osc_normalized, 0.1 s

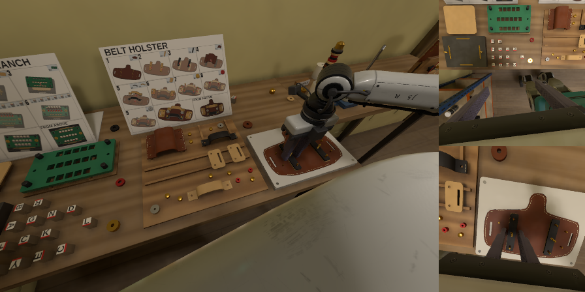R 318 -381 30, 0 0 -100, -14 -99 0, 33. L 300 309 314, 0 0 -100, 0 -100 0, 128. Base. Head -25 52. Camera 138 -32 474, 56 -26 -79, -43 -90 0

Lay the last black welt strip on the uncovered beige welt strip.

[0.000, 0.000, 0.000, 0.000, 0.000, 0.000, 0.03, 0.000, 0.000, 0.000, 0.000, 0.000, 0.000, -1.00, 0.000, 0.000, 0.000, 0.000, 0.000]
